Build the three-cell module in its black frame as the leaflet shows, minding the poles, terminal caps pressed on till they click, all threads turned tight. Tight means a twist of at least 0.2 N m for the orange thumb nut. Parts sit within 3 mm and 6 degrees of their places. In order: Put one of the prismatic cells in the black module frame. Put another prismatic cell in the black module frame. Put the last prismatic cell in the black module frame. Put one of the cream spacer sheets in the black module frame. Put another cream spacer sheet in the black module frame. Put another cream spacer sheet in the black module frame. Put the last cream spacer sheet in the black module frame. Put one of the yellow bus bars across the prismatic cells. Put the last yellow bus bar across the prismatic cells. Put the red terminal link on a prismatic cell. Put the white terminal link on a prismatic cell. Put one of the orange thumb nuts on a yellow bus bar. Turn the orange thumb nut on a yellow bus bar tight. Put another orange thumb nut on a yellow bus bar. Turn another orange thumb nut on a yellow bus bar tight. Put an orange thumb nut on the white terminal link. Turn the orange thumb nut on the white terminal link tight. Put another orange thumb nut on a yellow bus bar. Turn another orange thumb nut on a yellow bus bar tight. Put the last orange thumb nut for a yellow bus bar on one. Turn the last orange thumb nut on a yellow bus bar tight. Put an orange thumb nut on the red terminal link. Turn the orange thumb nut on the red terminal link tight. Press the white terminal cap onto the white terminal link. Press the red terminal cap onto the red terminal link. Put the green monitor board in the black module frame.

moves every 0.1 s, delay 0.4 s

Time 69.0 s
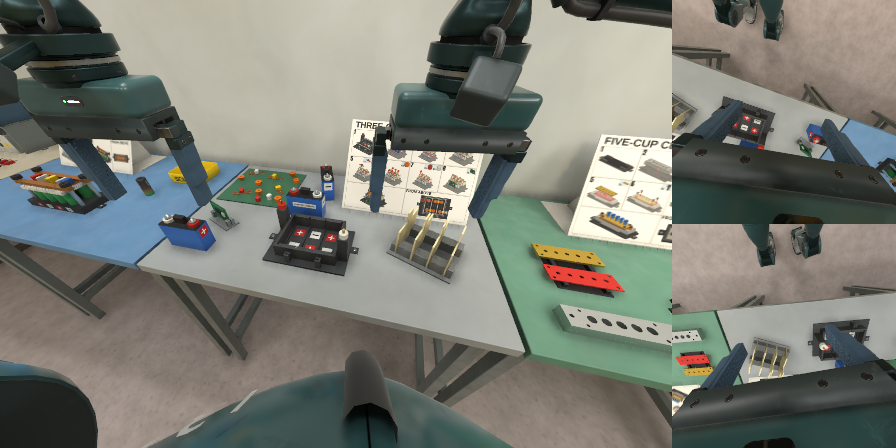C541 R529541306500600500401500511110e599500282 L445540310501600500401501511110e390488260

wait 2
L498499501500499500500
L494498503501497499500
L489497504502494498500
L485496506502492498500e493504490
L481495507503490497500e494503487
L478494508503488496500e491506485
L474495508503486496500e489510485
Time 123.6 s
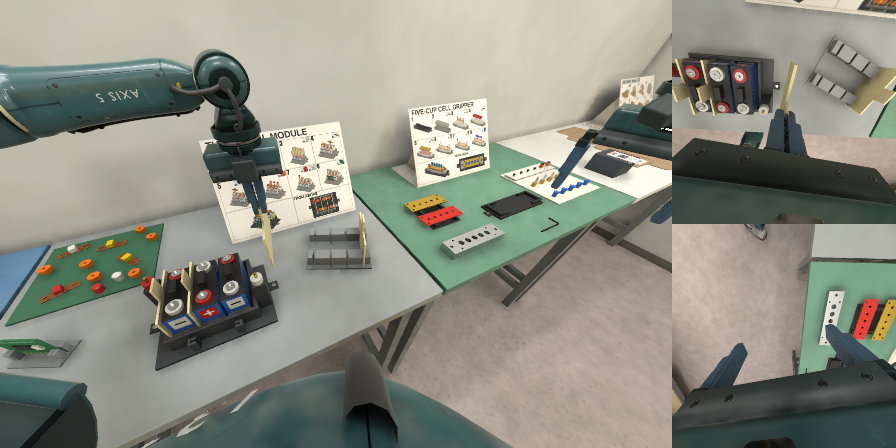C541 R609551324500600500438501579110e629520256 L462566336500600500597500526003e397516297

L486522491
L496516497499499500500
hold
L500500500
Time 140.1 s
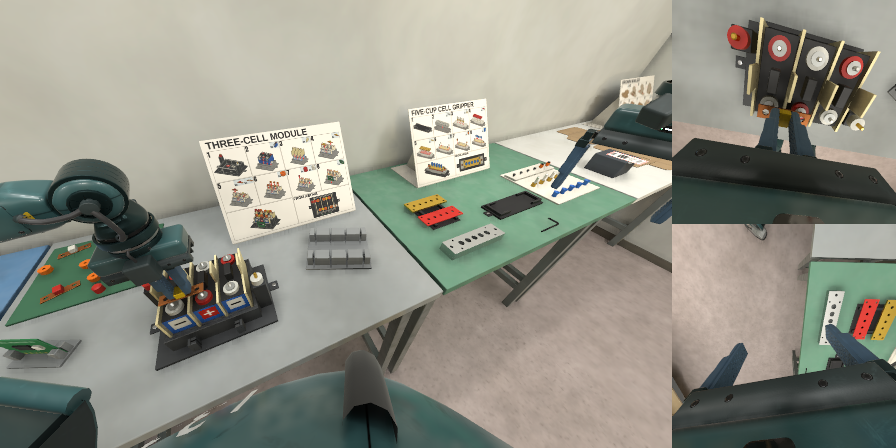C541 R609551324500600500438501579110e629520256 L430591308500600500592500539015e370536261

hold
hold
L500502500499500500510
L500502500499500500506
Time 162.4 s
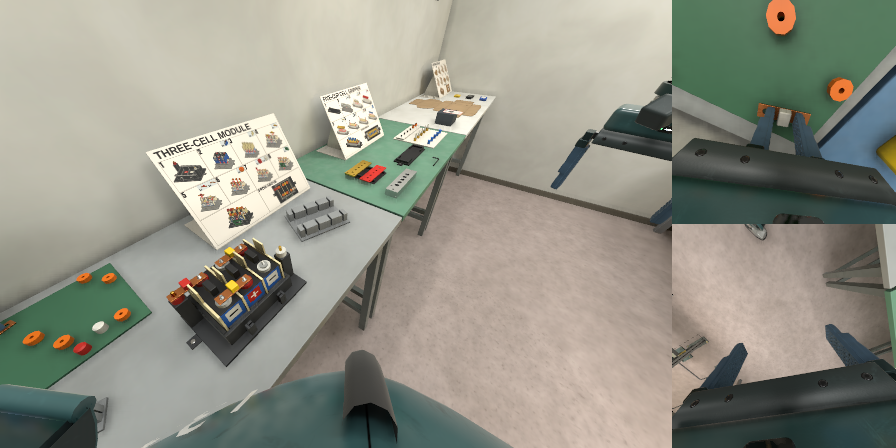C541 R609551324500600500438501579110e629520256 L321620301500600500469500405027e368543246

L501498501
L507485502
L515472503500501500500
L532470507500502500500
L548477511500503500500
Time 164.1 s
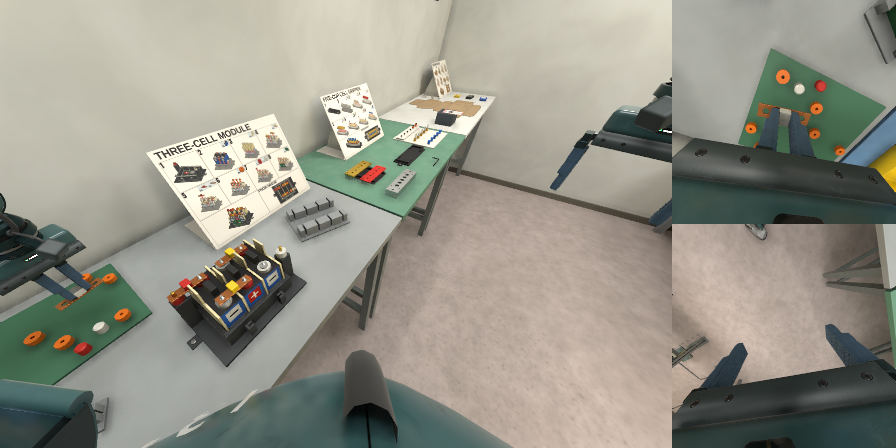C541 R609552324500600500438501579110e629520256 L377597314499600501457500410015e368544238

L561486514500504499500
L561490514500504499500e515482546
L562495515500504499500e520480549
L561497515500504499500e525484550
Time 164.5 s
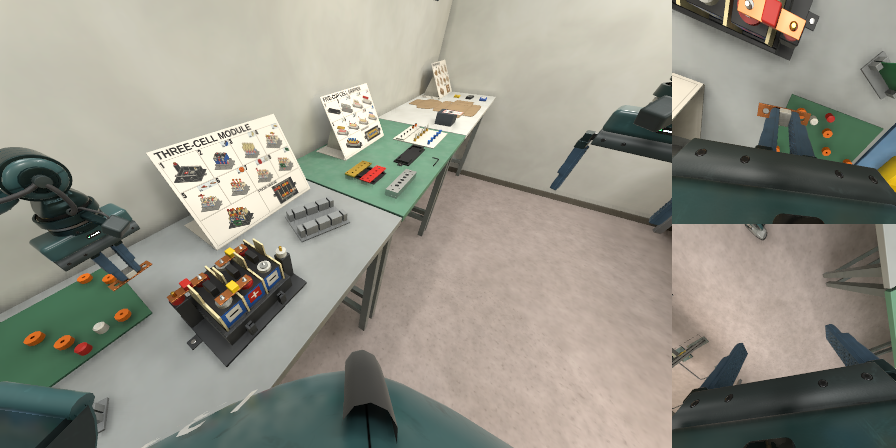C541 R609552324501600500438501579110e629520256 L403590319499600500452500412015e368539252

L562499515500504499500e531486551
L562500514500504499500e536486549
L561501514500504499500
L557503513500504499500
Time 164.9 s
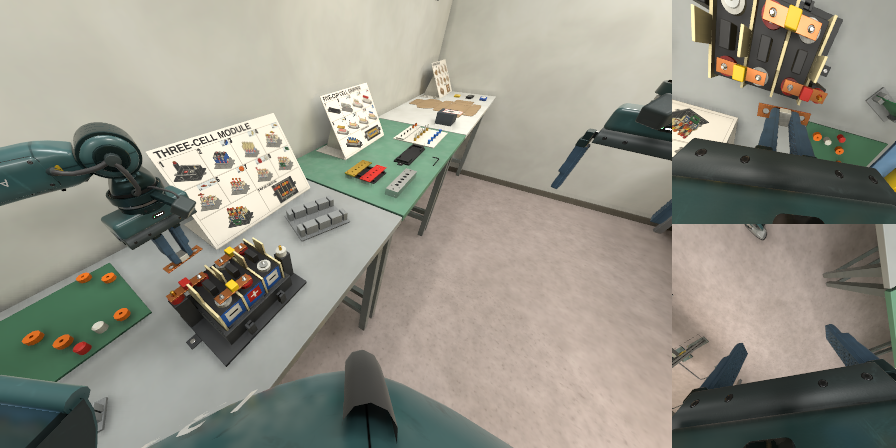C541 R609551324500600500438501579110e629519256 L428585325499600500447500415015e375531272

L540512510
L523519506
L508515503
L502506501501501500500
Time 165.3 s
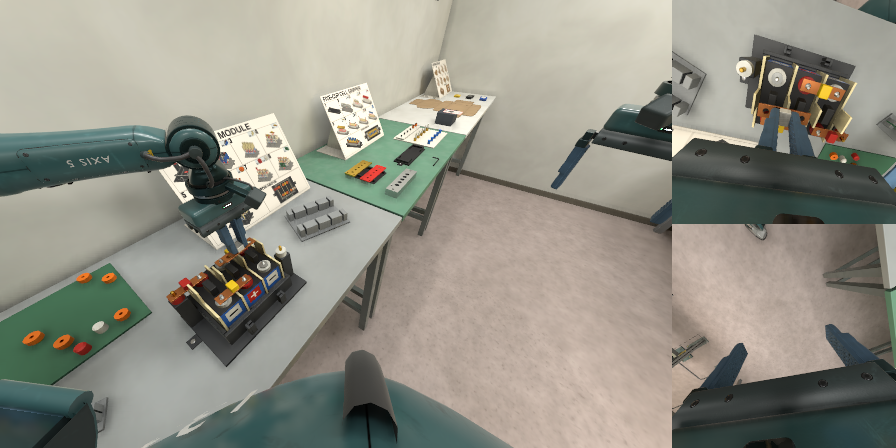C541 R609551324500600500438501579110e629520256 L454585331499600499442499418015e389526293

hold
hold
L498504501
L497508502
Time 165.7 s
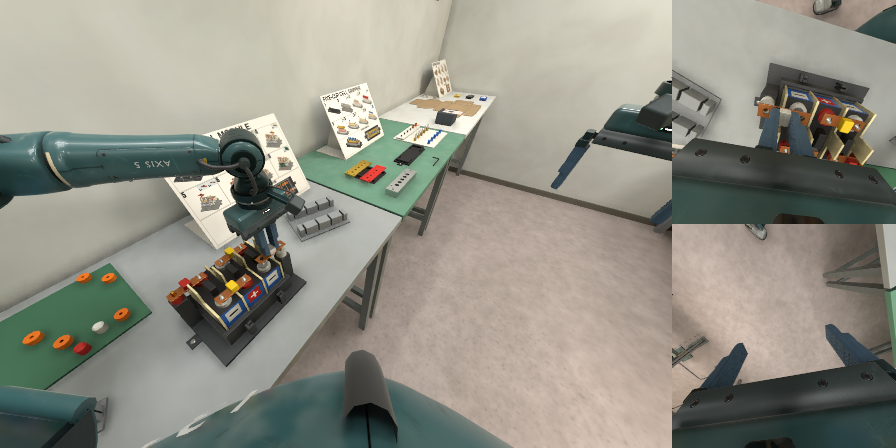C541 R609551324500600500438501579110e629520255 L466591333500600500441500420015e398527301

L497511502
L499510501
L500507500
hold
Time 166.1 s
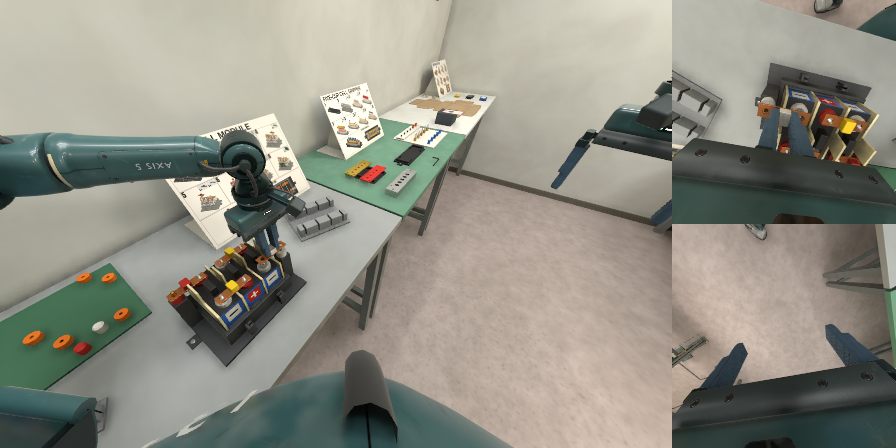C541 R609551324500600500438501579110e629520256 L466591334500600500440500420015e398527301

hold
L500501500500500500510
L500501500500500500506
hold
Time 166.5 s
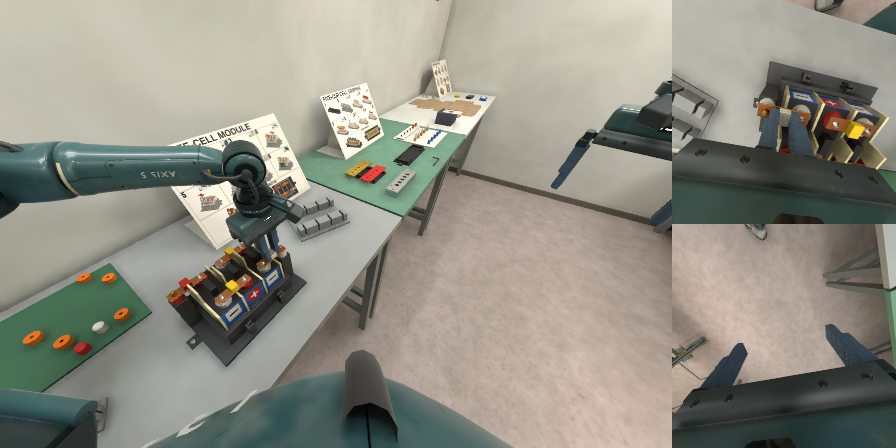C541 R609551324500600500438501579110e629520256 L465595334500600500440500420015e398529302

hold
L498491500
L495477500
L481473500500498500516
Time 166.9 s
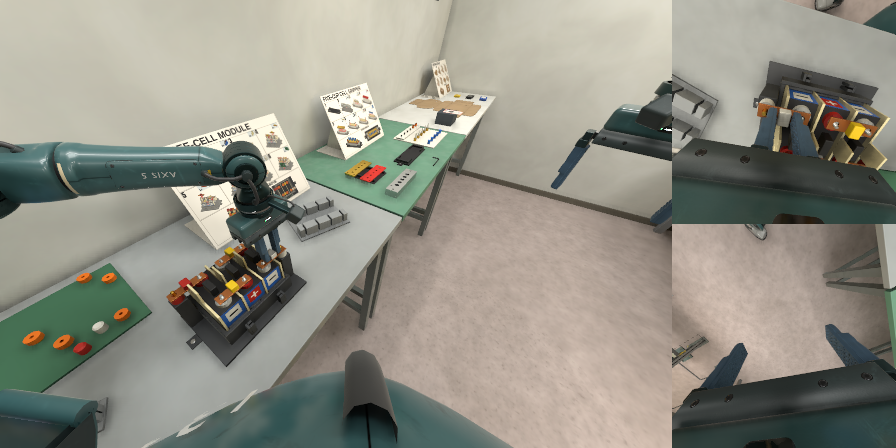C541 R609551324500600500438501579110e629520256 L465595334500600500440500420021e398529302

L460482501500495500500e474494475
L443493501500493500500
L438498501500492500500
L438501501500492500500
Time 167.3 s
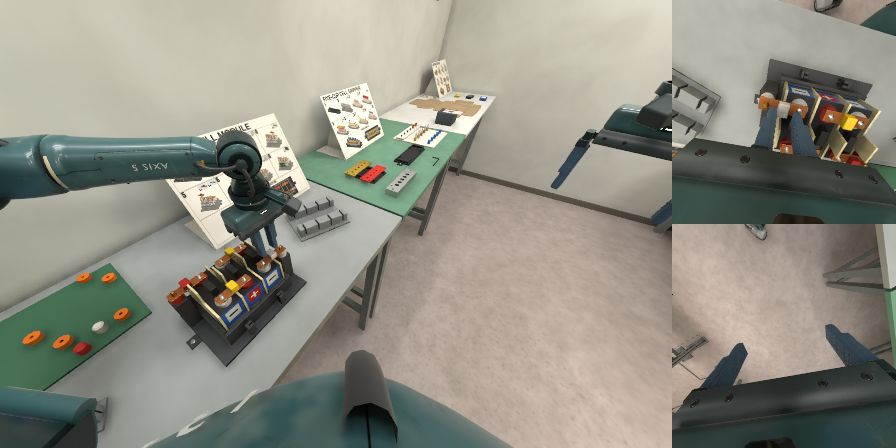C541 R609551324500600500438501579110e629520256 L464589334500600500440500420021e397528301

L437502501500492500500
L437506501500492500500
L439512500499493501500
L441517500499493501500
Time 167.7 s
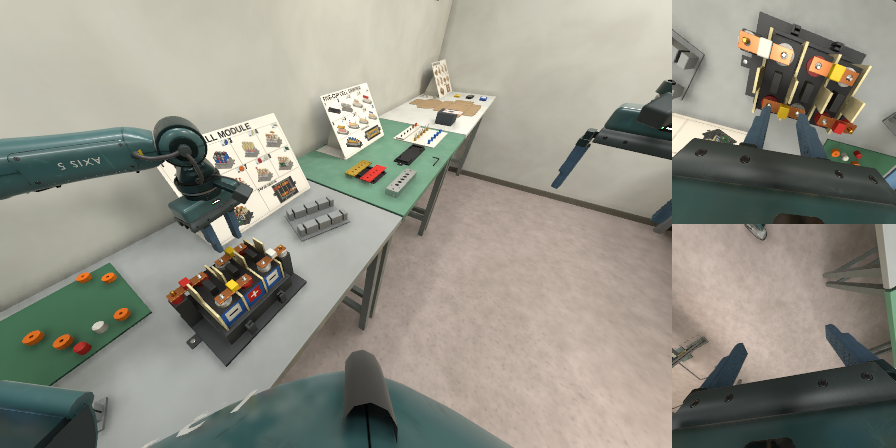C541 R609551324500600500438501579110e629520256 L441586335500600500449500414037e385528288

L441519501500492501500
L441519501500492501500
L441519501500493501500
L441520501500493500500
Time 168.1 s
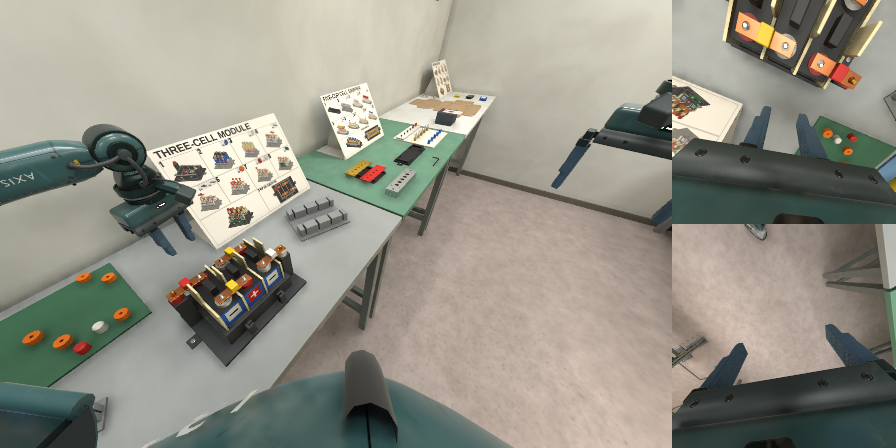C541 R609551324500600500438501579110e629520256 L415590335501600500458500409037e375533273

L440520501501493500500
L442520501501493501500
L441520500500492501500e500500501
L449521500500493501500e501499507
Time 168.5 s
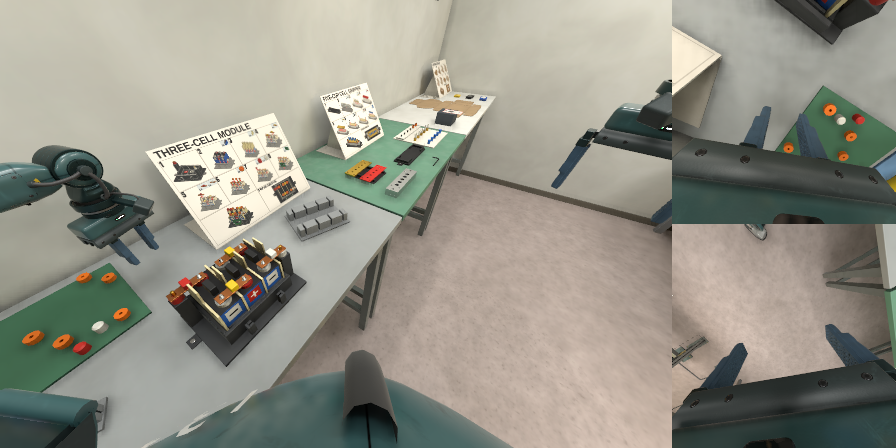C541 R609551324500600500438501579110e629520256 L390598336500600499468500405037e371537264

L463523501500495501500e502501509
L479519501e501503508
L492509501e500501504
L499501501e499500500
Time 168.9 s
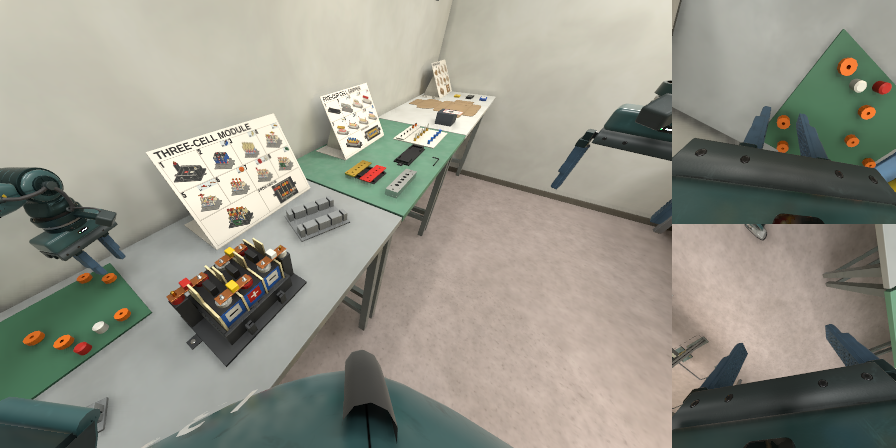C541 R609552324500600500438501579110e629520256 L366607336501600500479500402037e370539261

Le499500500
hold
hold
L500507500500513500500
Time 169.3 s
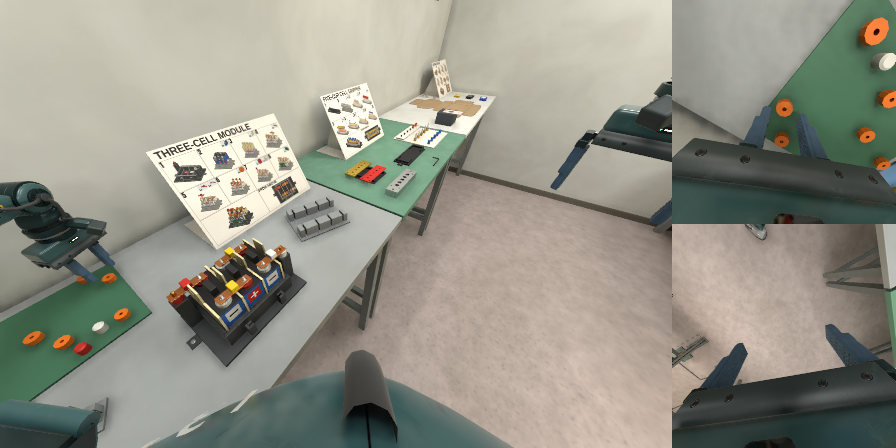C541 R609552324500600500438501579110e629520255 L358613336500600500482500402037e371539264

L501513499500525500500
L501515500500522500500
L501513500500512500500
L500508500500505500500
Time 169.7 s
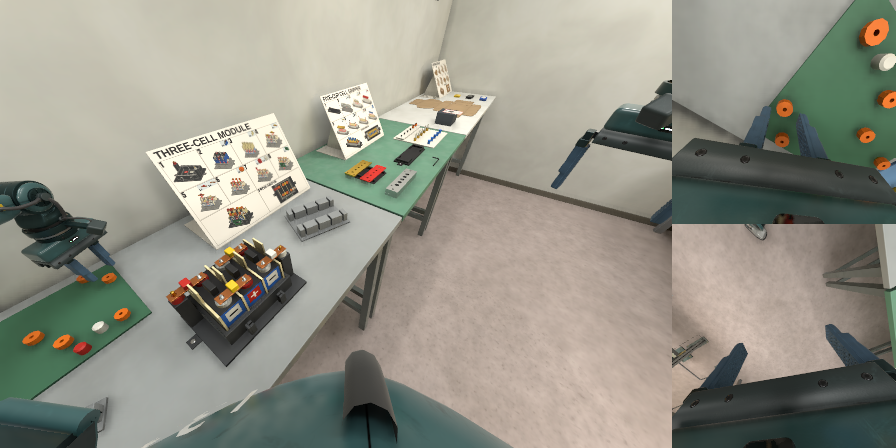C541 R609551324500600500438501579110e629520256 L358613336500600500480500402037e371539264

L500503499500502500463
hold
hold
hold
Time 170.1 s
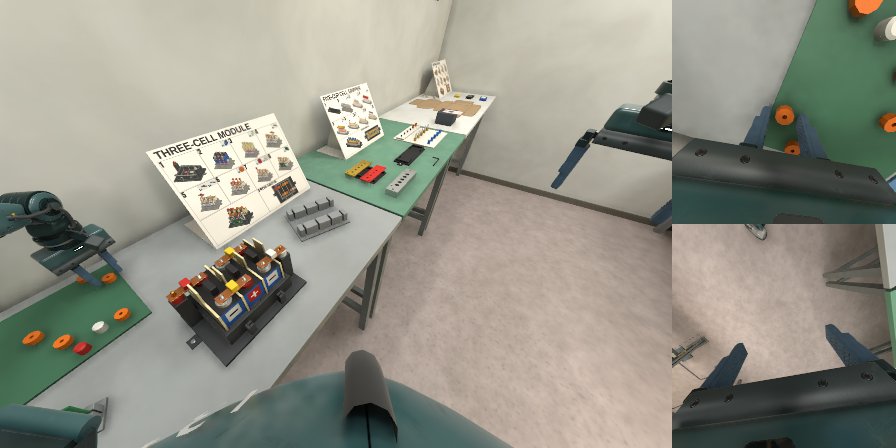C541 R609551324500600500438501579110e629520256 L358618336500600500455500411037e372540266

L501497501500498500500
L510486501500489500500
L523475502500478500500
L536473502500466499500
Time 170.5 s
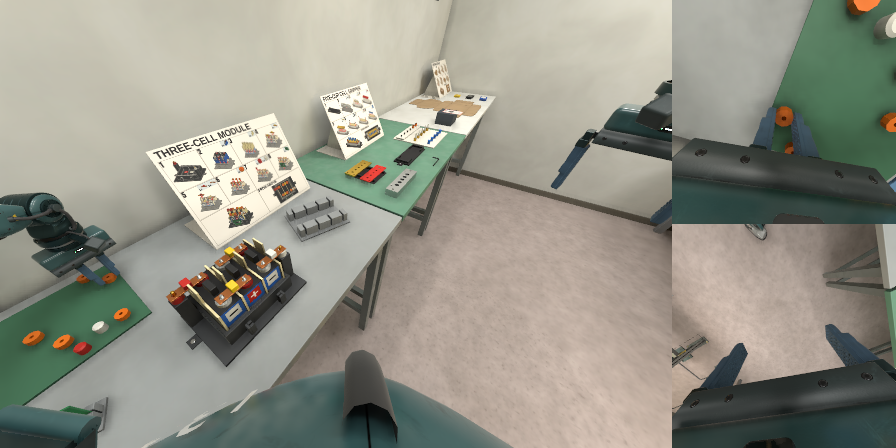C541 R609551324500600500438501579110e629520256 L358619336500600500454500411023e372540266

L545476503500457499500
L550478504500452499500
L552478504500451500500e502494505
Re500498498 L553478503500450499500e503492510
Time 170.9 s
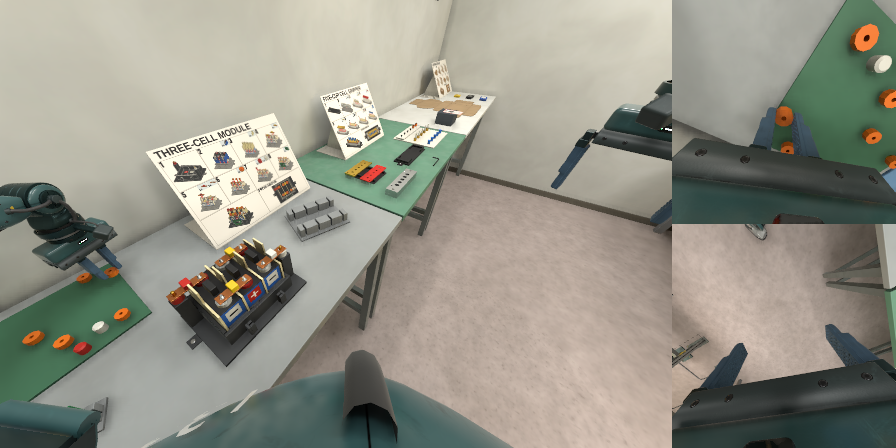C541 R609551324500600500438501579110e629520256 L364612337500600500475500403023e371540264

L553478503499449499500
L552478503499449499500
L554478504500448499500
L552479504500449499500
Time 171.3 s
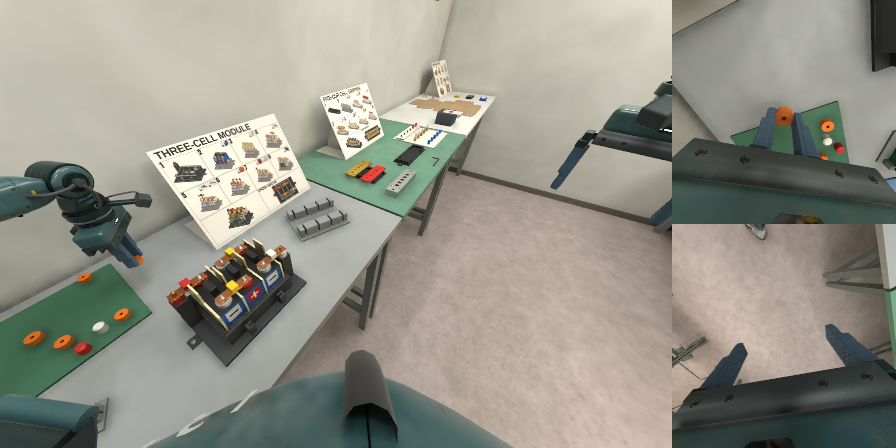C541 R609552324500600500438501579110e629520256 L386603338499600500542501409023e371539263

L553478504499449499500e512486524
L553479503499449499500
L553481503499449500500
L552487503499449499500
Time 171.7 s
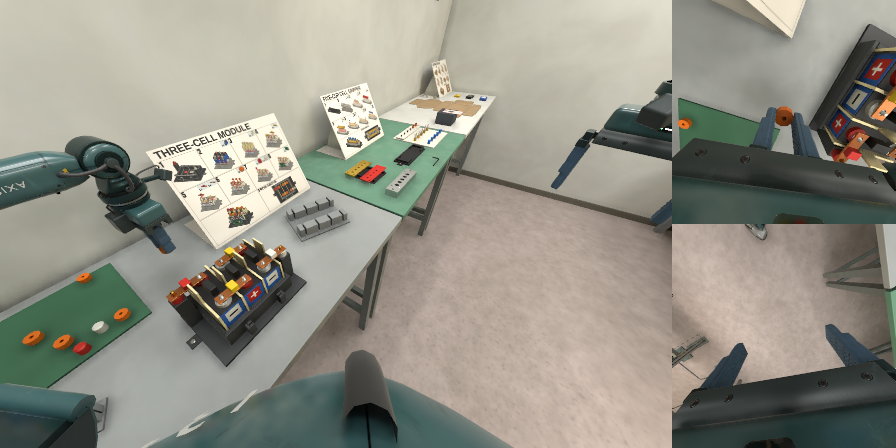C541 R609551324500600500438501579110e629519255 L408593339500600500592500461023e373535270

L551493504500450499500
L541506503500460500500e519492523
L529515501500472500500e515496517
L515513501500485499500
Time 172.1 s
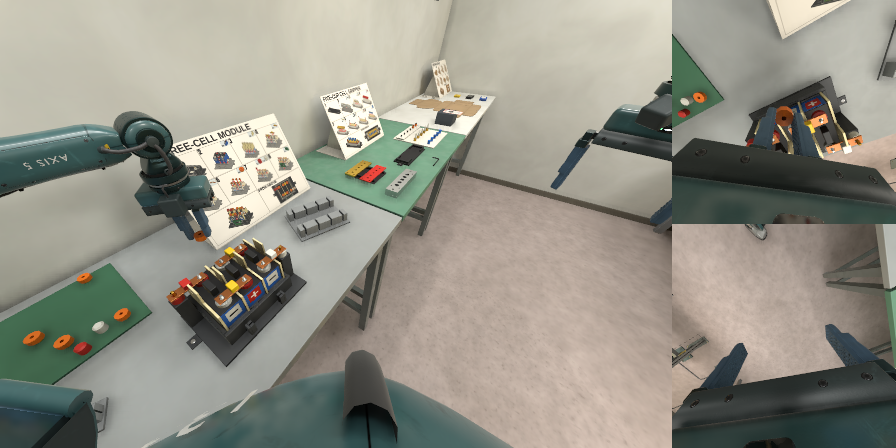C541 R609551324500600500438501579110e629519255 L430585340500600500594500533023e380529281

L505506500500494499500
hold
hold
L500504500
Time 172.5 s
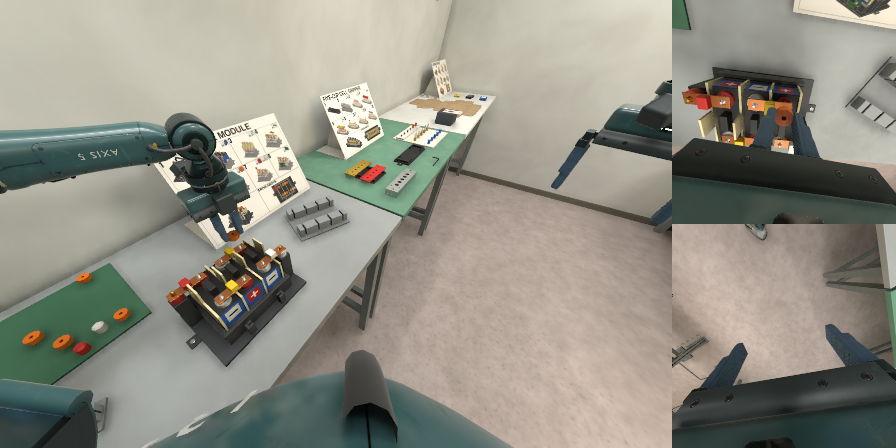C541 R609551324500600500438501579110e629519255 L445587341500600500566500575023e388526291

L499509499499500500500
L499512499
L499510500
L500506500
